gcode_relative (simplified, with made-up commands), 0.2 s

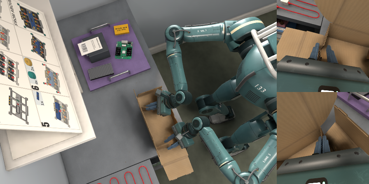R 551 -83 884, 70 -25 -67, -33 -94 1, 2. L 517 111 859, 68 6 -73, 8 -100 -1, 25. Base. Camera 688 388 2301, -7 -37 -93, -95 30 -4

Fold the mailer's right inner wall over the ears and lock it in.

T1 G91 G1 X0.4 Y-0.3 Z-0.5 A0.0 B0.0 C0.0 S0.0
T2 G91 G1 X4.3 Y0.3 Z3.4 A-0.3 B0.0 C-1.6 S22.5
